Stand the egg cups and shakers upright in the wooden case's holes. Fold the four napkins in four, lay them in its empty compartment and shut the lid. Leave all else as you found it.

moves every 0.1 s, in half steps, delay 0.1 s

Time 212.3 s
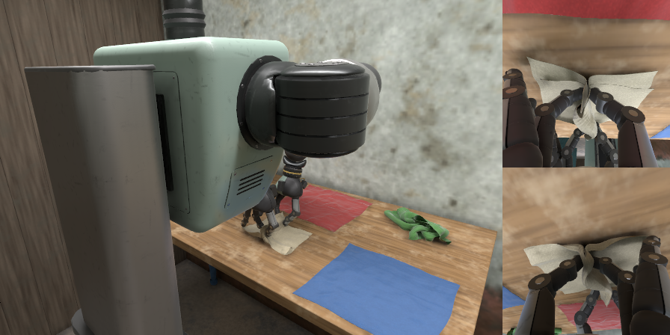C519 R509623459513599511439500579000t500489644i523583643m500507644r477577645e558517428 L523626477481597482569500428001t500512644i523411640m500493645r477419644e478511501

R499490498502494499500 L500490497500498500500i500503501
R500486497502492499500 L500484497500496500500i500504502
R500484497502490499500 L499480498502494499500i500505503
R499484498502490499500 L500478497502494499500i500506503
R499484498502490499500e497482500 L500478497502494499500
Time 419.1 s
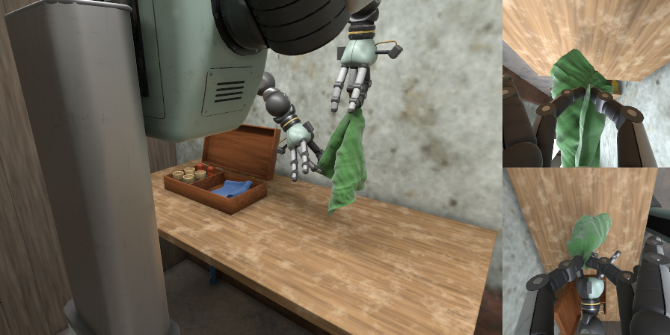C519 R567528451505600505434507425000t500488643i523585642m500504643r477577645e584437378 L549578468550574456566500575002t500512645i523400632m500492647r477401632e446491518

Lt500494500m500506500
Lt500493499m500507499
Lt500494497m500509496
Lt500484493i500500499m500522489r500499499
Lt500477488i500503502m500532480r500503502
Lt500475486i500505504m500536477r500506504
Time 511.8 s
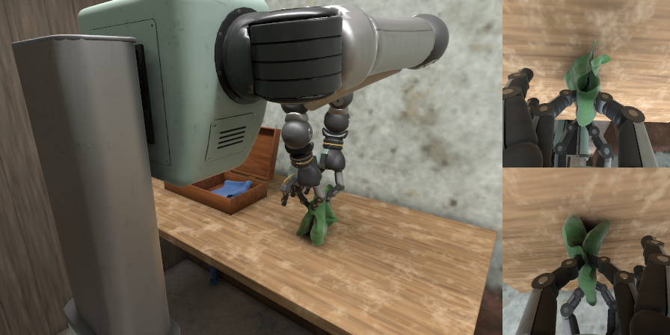C519 R541600456523595523425502566000t500489646i523580645m500507648r477578645e581496413 L554601470485597479575497434000t500510643i523422645m500493644r477423645e496501484

R499454498e492444497 L499454498
R499468498e492460497 L497468500
R499482498e497484497 L497482500
R497492500 L499490498
hold
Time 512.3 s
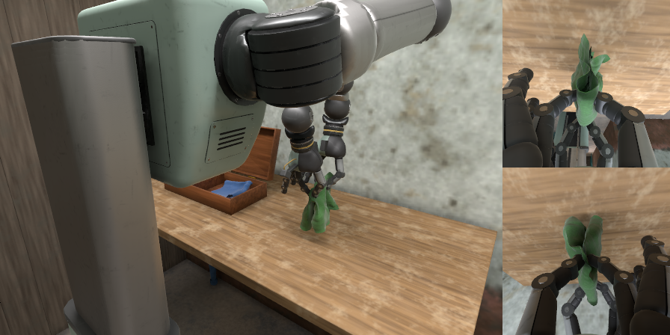C519 R541591456523595523425502566000t500489646i523580645m500507648r477578645e579484412 L554592470485597479575497434000t500510643i523422645m500493644r477423645e495495485

R499500498
hold
hold
hold
hold
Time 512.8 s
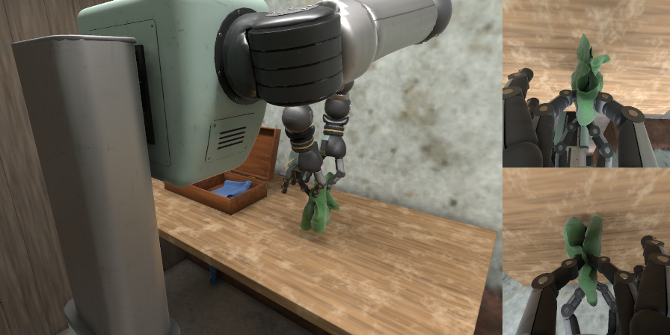C519 R541591456523595523425502566000t500489646i523580645m500507648r477578645e579484412 L554592470485597479575497434000t500510643i523422645m500493644r477423645e495495485

hold
R493496504 L494496505
R485492510502500499500 L486492512502500499500
R476486521503500500500 L476484521503500500500e483476517
R465480530504498502500 L464478529504500502500e476468524
R456472541507498502500 L453472541507500502500
R445468547507498502500e458482534 L445468547507502502500
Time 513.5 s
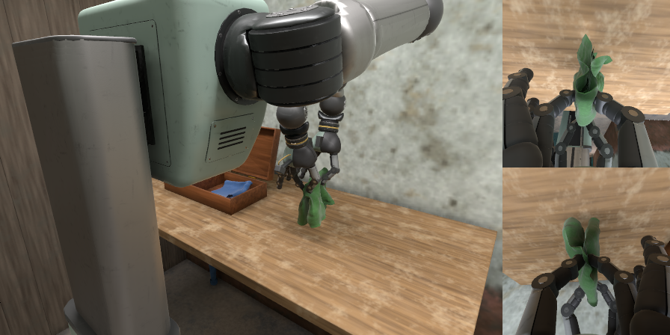C519 R537588460522594525425500566000t500489646i523580645m500507648r477578645e576483415 L550589474485597481575499434000t500510643i523422645m500493644r477423645e491490489

R442470552507498502500e445462537 L442468552505502503500
R439472555507496502500e441462535 L439470555507502505500
R439478555507496502500e445482534 L438476554508502503500
R439484555507498502500 L438482554507502502500
R439490555508498501500 L438488556507502502500
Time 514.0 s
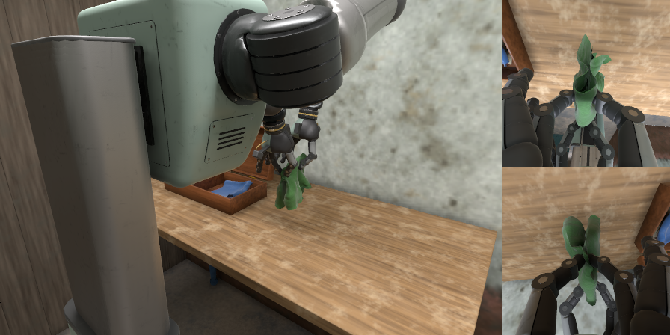C519 R521581475520593531423495564000t500489646i523580645m500507648r477578645e562476424 L534582489482598487574505433000t500510643i523422645m500493644r477423645e478482499

R439496552508498501500 L439494552507500502500
R449498544 L449496544506500500500
R459498535504498502500 L458496537504500502500
R473498524 L471496525
R485498513503500500500 L485498513503500500500
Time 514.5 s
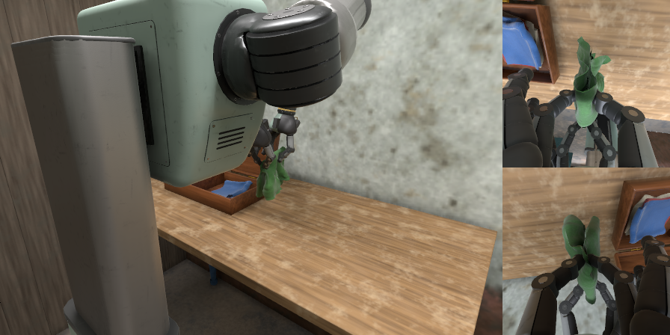C519 R507580488519591536423491563000t500490646i523580645m500507648r477578645e550478433 L520580503481598493574509433000t500510643i523422645m500493644r477423645e466478507

R493498504503500500500 L493498504
hold
L500498497
hold
hold
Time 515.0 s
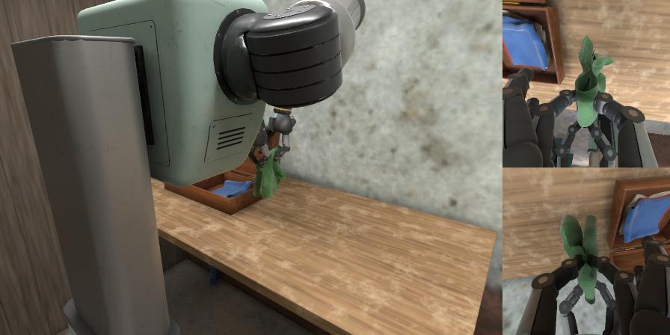C519 R505579490519591537422490562000t500490646i523580645m500507648r477578645e548479434 L517580505481598494574510433000t500510643i523422645m500493644r477423645e464477508

hold
hold
R502500496 L502498496
hold
hold
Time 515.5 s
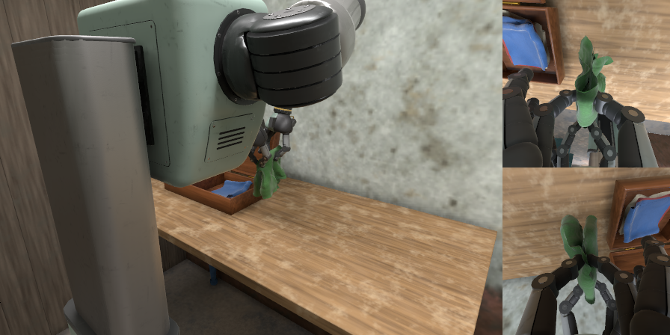C519 R505579490519591537422490562000t500490646i523580645m500507648r477578645e548479434 L517580505481598494574510433000t500510643i523422645m500493644r477423645e464477507

hold
hold
hold
B500502500
B500509500
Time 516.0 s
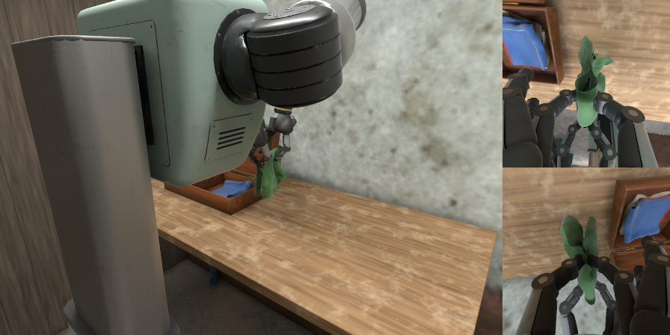C519 R505580490519591537422490562000t500490646i523580645m500507648r477578645e548479434 L518580505481598494574510433000t500510643i523422645m500493644r477423645e464478507

R499498498 B500521500
B499533499
B499542499
B499550500
B499556500
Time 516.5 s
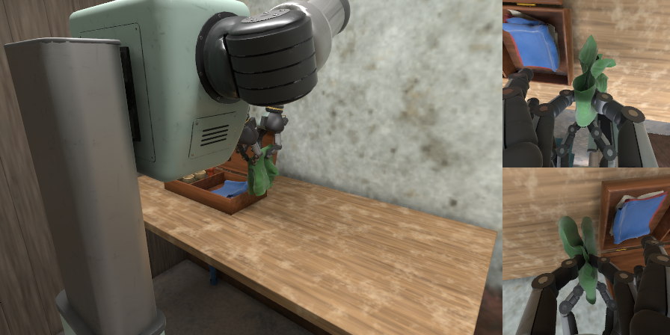C519 R496579498518591538423490562000t500490646i523580645m500507648r477578645e538479441 L509580512481598494574510433000t500510643i523422645m500493644r477423645e454477515

B499559499
B500561499
B500558499
B499554500
B499549500
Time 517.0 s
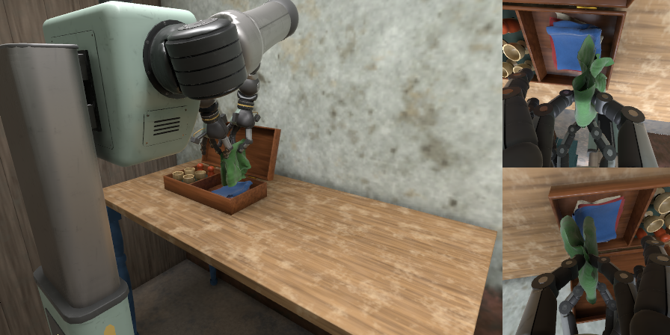C519 R471579519519591537423490563000t500490646i523580645m500507648r477578645e514479462 L484580533481598494573510433000t500510643i523422645m500493644r477423645e431478536

B499542500
B499532499
B499521499
B500509500
hold
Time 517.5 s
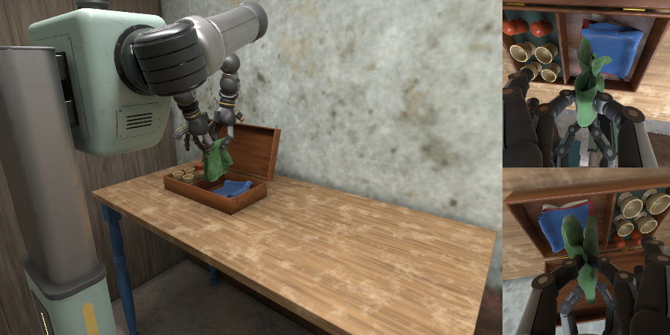C519 R456580532519591537423491563000t500490646i523580645m500507648r477578645e499479474 L468580546481598494573509433000t500510643i523422645m500493644r477423645e415477549

hold
hold
hold
hold
hold
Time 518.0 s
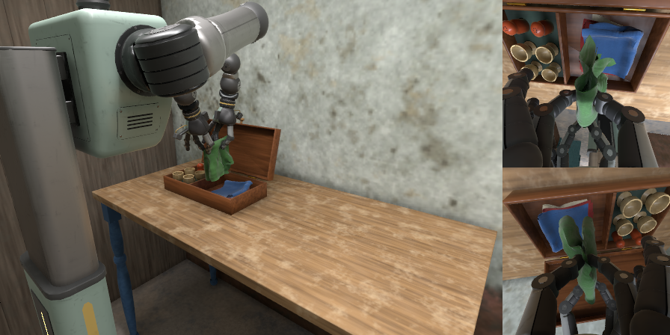C519 R456579531519591537423490563000t500490646i523580645m500507648r477578645e498479475 L469580546481598494573510433000t500510643i523422645m500493644r477423645e415477549

hold
hold
hold
hold
hold
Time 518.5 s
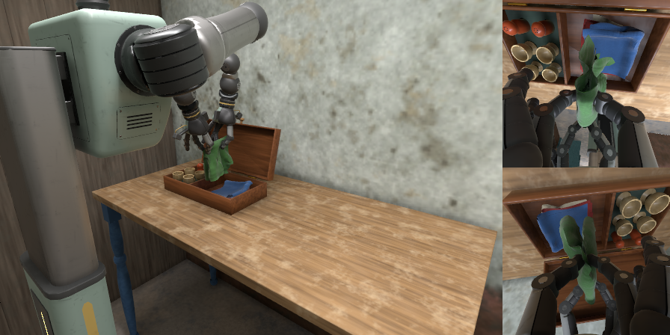C519 R456579532519591537423490563000t500490646i523580645m500507648r477578645e498479475 L468580546481598494573510433000t500510643i523422645m500493644r477423645e415477549

hold
hold
hold
hold
hold
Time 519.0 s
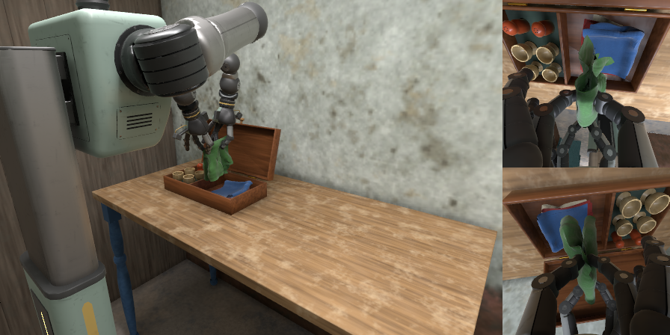C519 R456579532519591537423490563000t500490646i523580645m500507648r477578645e498479475 L468580546481598494573510433000t500510643i523422645m500493644r477423645e415478549

hold
hold
hold
hold
hold
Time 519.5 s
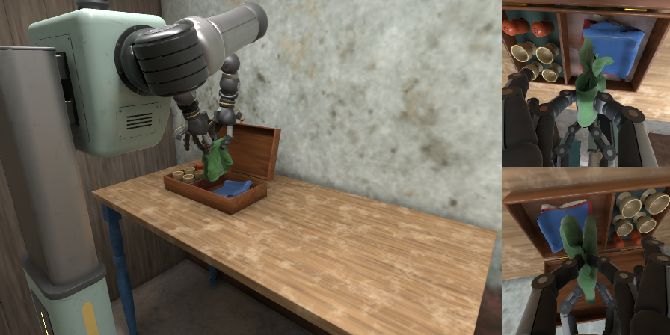C519 R456579532519591537423490563000t500490646i523580645m500507648r477578645e498479475 L468580546481598494573510433000t500510643i523422645m500493644r477423645e415478549

hold
hold
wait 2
R498498501501500502500 L498498501501500502500
R495498504504498505500 L495498504504500505500
R494500511507496508500 L494498511507502508500
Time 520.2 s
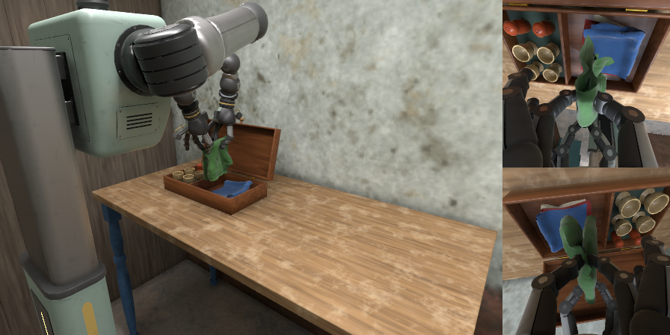C519 R455579532518591538423489563000t500490646i523580645m500507648r477578645e499479475 L468580547480598494573511433000t500510643i523422645m500493644r477423645e415477549

R490500516508494509500 L492498515509504511500e528486478
R490498522511492512500 L489498520512504514500e536480471
R488498523512492514500 L487496522513502515500e536486471
R488500523513492512500 L488496523515502514500
R487500522513492512500 L487500522513504515500
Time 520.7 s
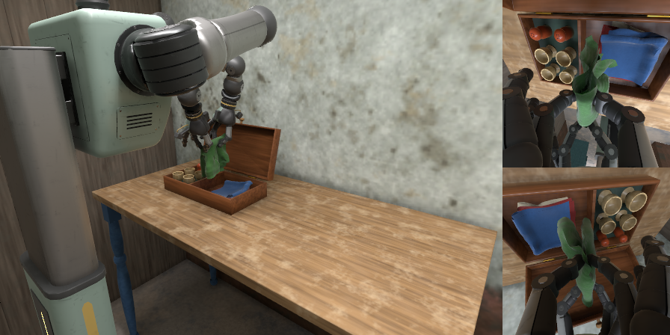C519 R453579538506588546421476556000t500490646i523580645m500507648r477578645e504482473 L465579553469595504570525433000t500510643i523422645m500492644r477423645e422474544

R486498523513492515500 L486498523513504515500e538498470
R488498523512492514500 L487498522513504515500e538496467
R490500522511492512500 L489498520513504512500e535498470
R489500520511492512500 L490498519512502511500
R491500514508494509500 L491498514508502509500
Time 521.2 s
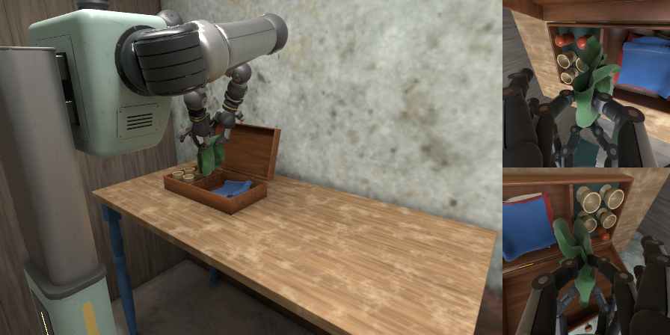C519 R449580545492583555421461547000t500490646i523580645m500507648r477578645e511486470 L462579560458589517563542435000t500510643i523422645m500492644r477423645e431474536

R495498507505498506500 L494498508505502506500
R497500503
hold
hold
hold
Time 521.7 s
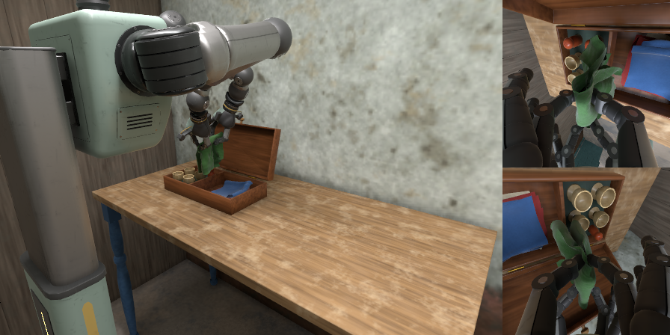C519 R448579547488581558422457544000t500490646i523580645m500507648r477578645e514489469 L461579562455587520561546435000t500510643i523422645m500492644r477423645e433474534

hold
hold
hold
hold
hold
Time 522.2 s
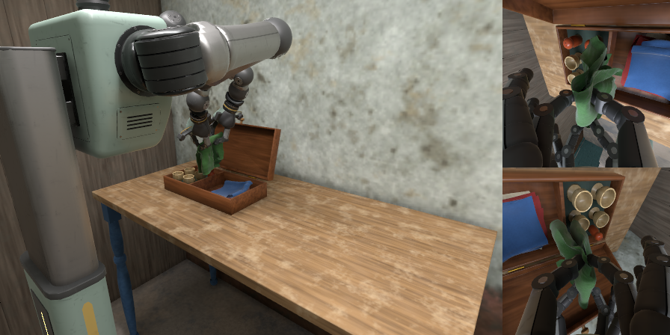C519 R448580547488581558422457544000t500490646i523580645m500507648r477578645e514489469 L461579562455587520561546435000t500510643i523422645m500492644r477423645e433474534

hold
R497504497 L497508497
R497514497 L497518497
R497526497 L497532497
R497534497e497520505 L499542496
R499540496e497522505 L499546496
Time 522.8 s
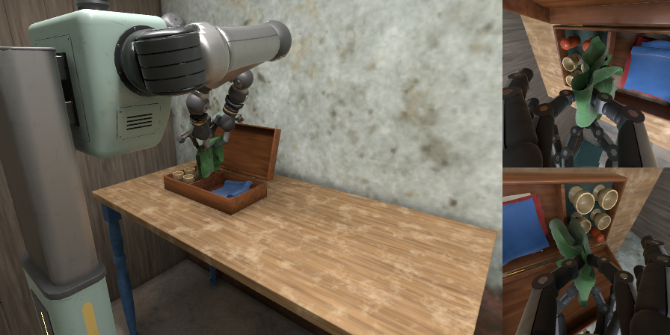C519 R448583547489581558422457545000t500490646i523580645m500507648r477578645e513491469 L461583561455587520561546435000t500510643i523422645m500492644r477423645e434477535

R502540493e498522504 L502546496
R506534489 L505540493
R512526487 L508534488
R515518484 L511530485
R518518481 L512530487
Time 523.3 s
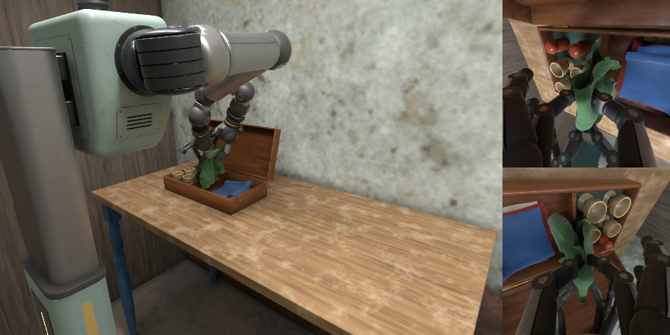C519 R449592546488581558421457544000t500490646i523580645m500507648r477578645e514497469 L462594560455587519561546435000t500510643i523422645m500492644r477423645e437486534

R520516480 L512530487
R518514479 L514528485
R520512480 L517524483
R518510481500500497500 L518520481499500498500
R515508484 L517512483
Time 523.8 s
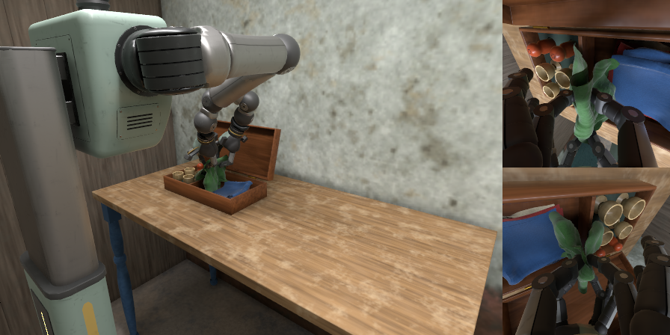C519 R455597541488581558421457544000t500490646i523580645m500507648r477578645e519499466 L466603556455587520561546436000t500510643i523422645m500492644r477423645e442493531

R511506488499500498500 L512504487499500498500
R505502493 L506502489
L502500496
hold
Lt500484492
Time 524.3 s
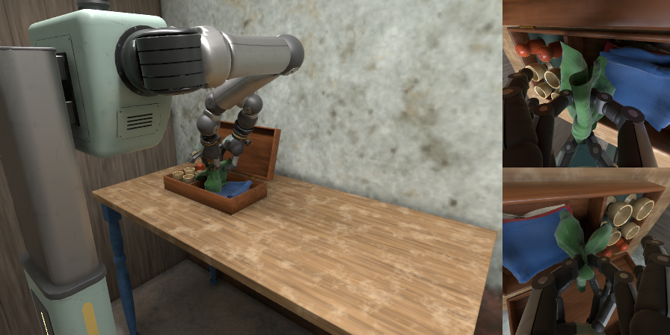C519 R458598538489581557421458545000t500490646i523580645m500507648r477578645e521499464 L469605554455588519561545435000t500510643i523422645m500492644r477423645e444495529

hold
hold
hold
L497498500
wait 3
R503500492499502498500e498494501 L505498493
R509500486e502488499 L511498488499500498500
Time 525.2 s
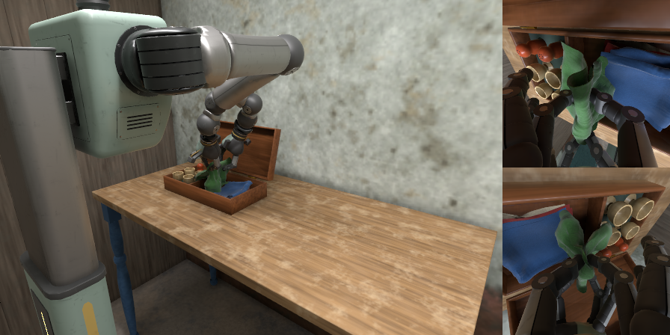C519 R458598538490581557421458545000t500490646i523580645m500507648r477578645e521499464 L469605554455588519561545435000t500510643i523422645m500492644r477423645e444495529

R517500483499502498500e511494491 L517498480497498497500
R523502477497502497500e515498487 L521500476497498497500
R524502476e515492487 L524498476499500496500
R524502476497500497500e517496486 L524498476499500496500
R524504476497502497500e515498487 L524500476497500497500
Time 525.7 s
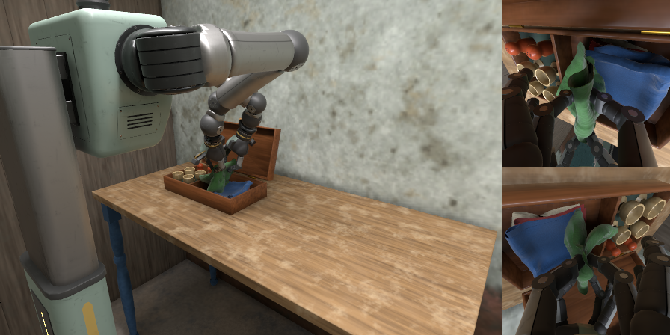C519 R463599533492582556421461547000t500490646i523580645m500507648r477578645e523497462 L475605549458589517563542435000t500510643i523422645m500492644r477423645e446496526

R524508476497502497500 L524502476
R523508477 L524500476497500497500
R524508479499502498500 L521500476497498497500
R517506483 L518500481
R512504487499500498500 L512500487499500498500
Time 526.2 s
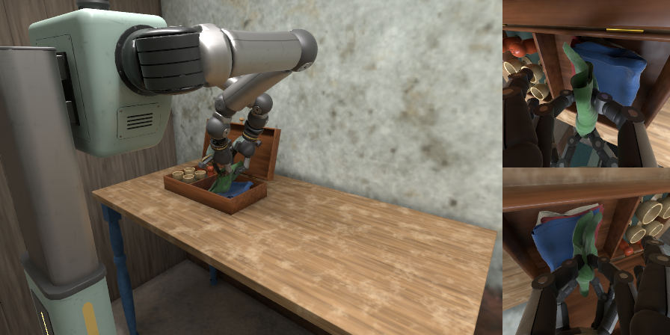C519 R470601527495584554421463549000t500490646i523580645m500507648r477578645e528497457 L482605542459590514564539434000t500510643i523422645m500492644r477423645e449498522

R506502492 L506500492
R500500497499500498500
hold
hold
R499500498
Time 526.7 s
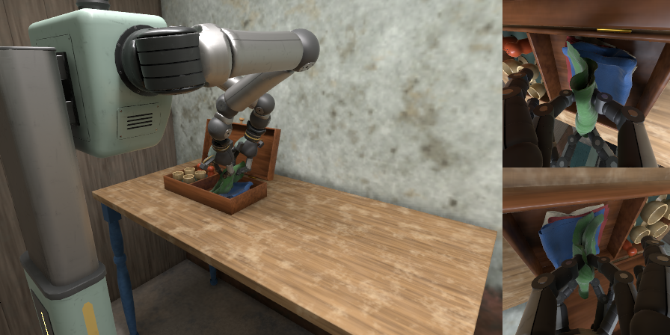C519 R471601526495584554420464549000t500490646i523580645m500507648r477578645e529497456 L483605541460591514564539434000t500510643i523422645m500492644r477423645e450499520

hold
R502502496 L499500496
R505508493499502498500 L502502493500500497500
R509514489 L509506489497500497500
R514520485497502497500e502504499 L514510485497498497500
R517524483496502495500 L517514483496498495500
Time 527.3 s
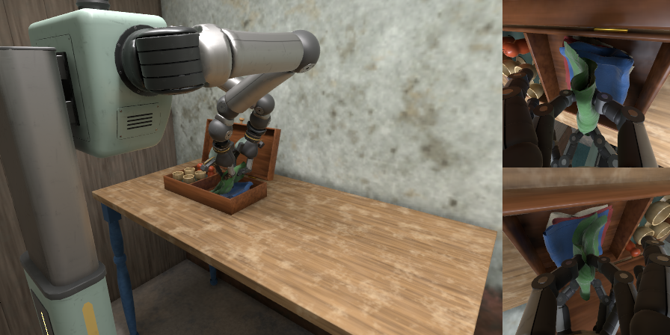C519 R473603525496585553421465550000t500490646i523580645m500507648r477578645e529498456 L484606540461591513565537434000t500510643i523422645m500492644r477423645e450499520

R514522485498502494500 L517514483496500495500
R512524487498502494500 L514516485496500495500
R511524488496502495500 L512516487498498494500
R509524489497502497500 L508516488498498494500
R505522490497502497500 L506514492497500497500
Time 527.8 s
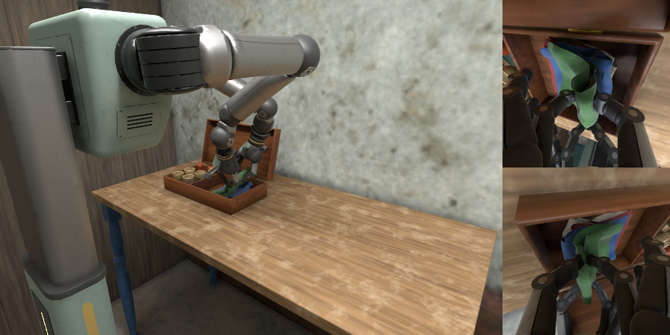C519 R477610521501586551420470552000t500490646i523580645m500507648r477578645e529501456 L489610536464593510567533433000t500510643i523422645m500492644r477423645e452503518

R502514493 L503510495499500498500
hold
hold
hold
L497498500
hold
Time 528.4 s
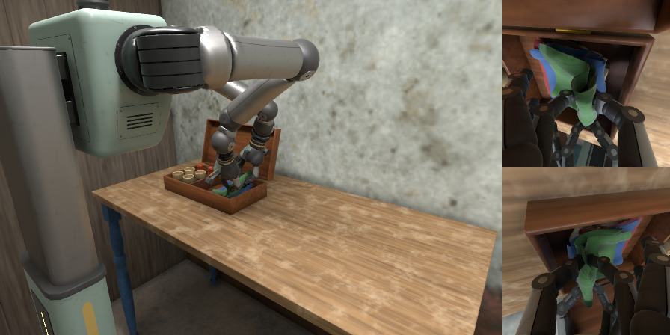C519 R478613520502587550420472553000t500490646i523580645m500507648r477578645e529503456 L490613535466594508568531433000t500510643i523422645m500492644r477423645e452505517

L497498500
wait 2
Rm500481491 Lr500499500
Rt500507496i500506497m500489493r500506497 Lt500490496i500493497m500516492r500493497
Rt500497498i500516490m500502497r500514492 Lt500502500i500483491m500501499r500484491
Rt500490499i500516490m500512499r500519489 Lt500511502i500481489m500489502r500481489
Rt500488500i500513491m500514500r500517489 Lt500512502i500485490m500487503r500484489
Ri500510492r500513491 Lt500511502i500491493m500488503r500489492
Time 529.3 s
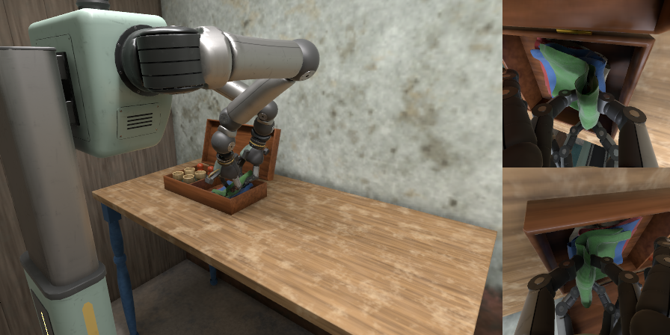C519 R478613520502587550420472553009t500485645i523594636m500512646r477594636e529503456 L490613535466594508568531433009t500515644i523405636m500488645r477405636e452505517

Ri500507494m500505500 Lt500505501i500494495m500494501r500495495
Rt500498500 Li500496496m500498500r500496496
Lr500496496
Li500498498r500498498
hold
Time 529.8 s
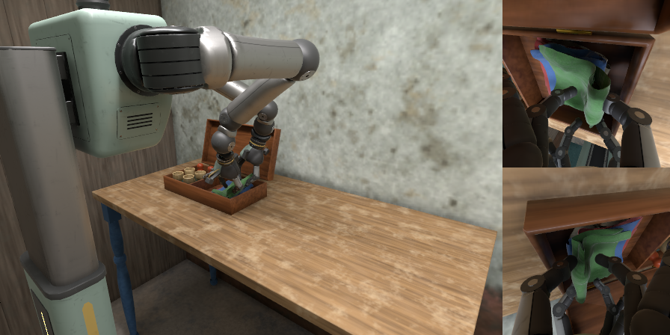C519 R478613520502587550420472553024t500478645i523602629m500520647r477602630e529503456 L490613535466594508568531433024t500522645i523400632m500480647r477401632e452505517

Li500497498
Li500496497
Li500498498r500498498
hold
Lr500495495
R503498497499502498500 L500498497499500498500i500498498
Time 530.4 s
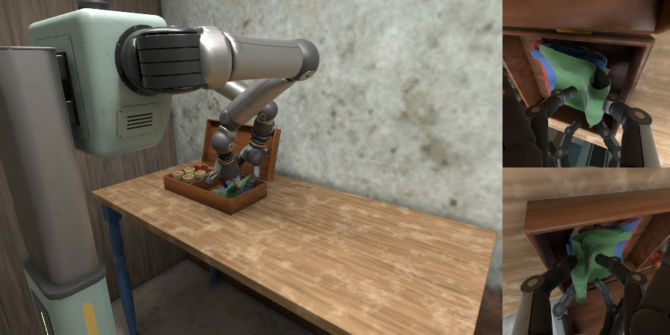C519 R478613520502587550420472553024t500478645i523602629m500520647r477602630e529503456 L490613535466594508568531433024t500522645i523399630m500480647r477403634e452505517

R506498495497502497500 L505496493496500495500
R506496492496502495500 L508496491495498494500
R506494489495502494500 L509494489495498494500
R506494492495504494500 L508494488495500494500
R506494492495504494500 L506494489495500494500
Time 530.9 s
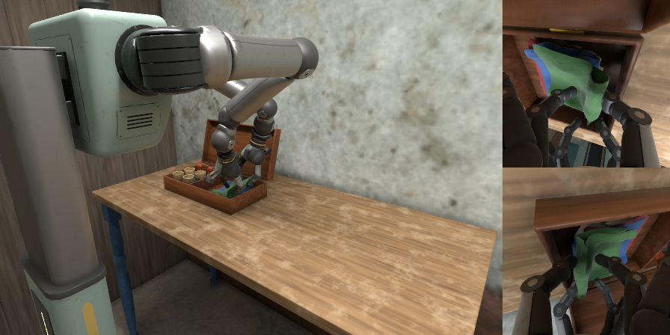C519 R480613519505588547420475555024t500478645i523602629m500520647r477602630e529501457 L492612534468595505569527433024t500522645i523399631m500480647r477402633e451504519

R508494491495504494500e489486512 L508494491495498494500e492504512
R508492491495504494500 L511492491495498494500e492508512
R506490492495504494500 L508490491495498494500e492500512
R503488492495502494500 L508484491495498494500
R503480495498502494500 L508480491496500495500
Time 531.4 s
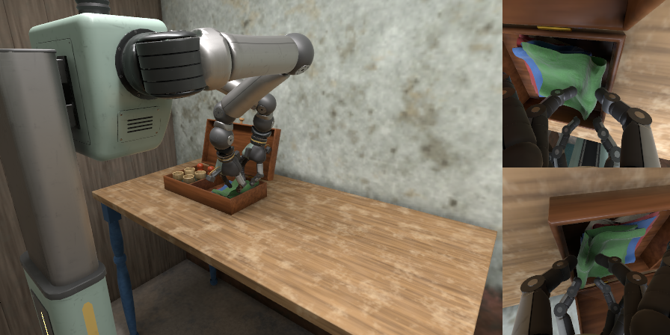C519 R482611516512590542421482559024t500478645i523602629m500520647r477602630e526499459 L495611531474597500572519433024t500522645i523399631m500480647r477402633e448503523

R503476495497502497500 L502478493497500497500
R498464501497502497500 L499464498497500497500
R493458504 L493456501
R488456505 L490454506
R490456504 L490458504
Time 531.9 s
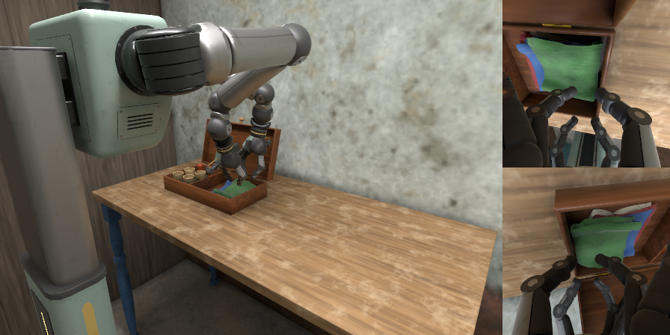C519 R483603516515590540422486561024t500478645i523602629m500520647r477601630e524493461 L496603530478597497573515433024t500522645i523399631m500480647r477402633e445497527

R494466502499500498500 L491468502499500498500
R497480503e493482504 L494478502
R497490503e493488504
hold
hold
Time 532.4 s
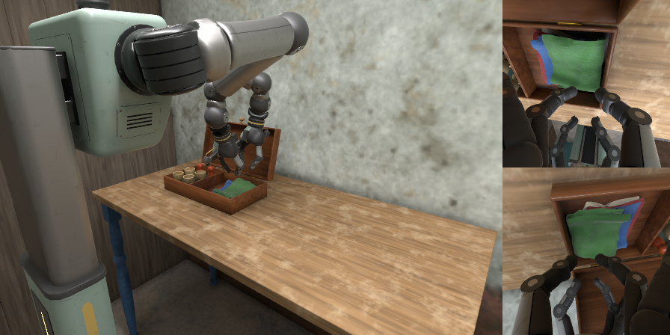C519 R481596517516590540422487561024t500478645i523602629m500520647r477602630e523487461 L494595532478598497573514433024t500522645i523399631m500480647r477402633e443491530

hold
hold
hold
R499496498e500498500 L497494497e505492493
R499484498e500486500 L497482497e505480493
R497466497e502470499 L499466498e503470497
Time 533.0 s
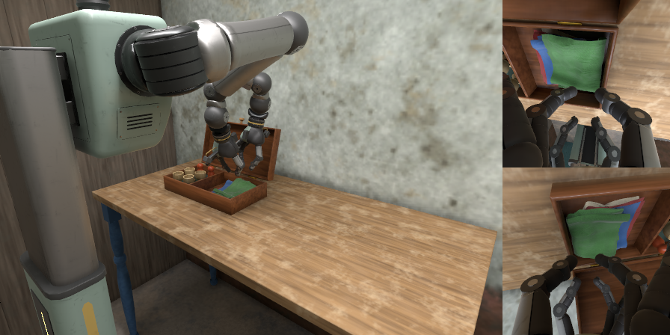C519 R481595517516590539422487561024t500478645i523602629m500520647r477601630e523487461 L494595531478598496573514433024t500522645i523399631m500480647r477402633e443491529

R497452497e502458499 L497454500e502460499
R499448498e502454499 L496448498e502454499
R499450498e502454499 L497450497e503454497
R499452498e500454500 L499452498e503456497
R499456498e498458501 L499456498e503460497
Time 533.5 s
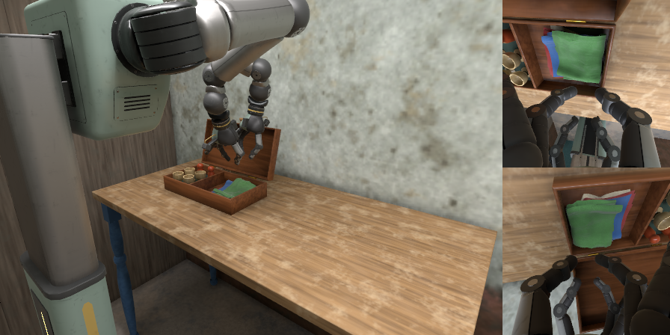C519 R481583517516590540422487561024t500478645i523602629m500520647r477602630e523475460 L494583531478598497573514433024t500522645i523399631m500480647r477402633e443479529

R497458500e498460501 L499458498e503460497
R497468500e500466503 L499468498e505466496
R499484498e500482503 L496484498
hold
hold
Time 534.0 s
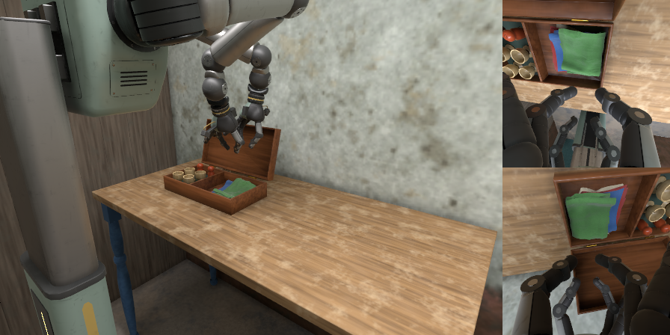C519 R481574517516590540422487561024t500478645i523602629m500520647r477602630e523466461 L494574531478598496573514433024t500522645i523399631m500480647r477402633e443469529

hold
L499496498
Lr500496497
Lt500505502i500500499m500495502r500499499
Lt500521505i500506505m500479504r500507505
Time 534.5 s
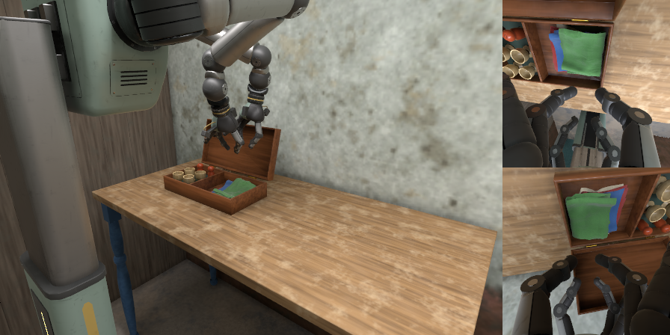C519 R481574517516590540422487561024t500478645i523602629m500520647r477602630e523466461 L494574531478598496573514433024t500522645i523399631m500480647r477402633e443469529

Lt500539504i500516511m500466503r500518511
Lt500547499i500522513m500455499r500523513
Lt500534496i500518509m500465496r500518509
Lt500520495
Lt500513496m500492497
